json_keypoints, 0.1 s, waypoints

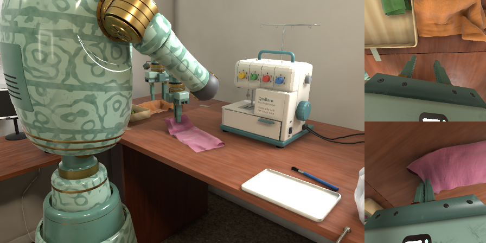R 439 4 46, 2 -2 -100, -21 -98 1, 2. L 484 189 100, -1 0 -100, 98 -21 -1, 46. Base. Camera -355 -870 416, 65 69 -31, 73 -68 0
{"right": {"points": [436.8, 6.1, 166.2, 441.1, 14.8, 46.1, 436.5, -6.7, 46.4]}, "left": {"points": [485.2, 188.3, 220.0, 516.1, 181.5, 99.7, 452.0, 195.6, 100.3]}, "base": [0.0, 0.0, 0.000]}

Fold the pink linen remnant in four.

{"right": {"points": [439.4, -0.4, 178.7, 442.1, 5.7, 58.3, 437.4, -17.7, 59.4]}, "left": {"points": [484.3, 188.2, 219.6, 515.5, 181.9, 99.3, 451.2, 195.2, 99.9]}, "base": [0.0, 0.1, 0.000]}
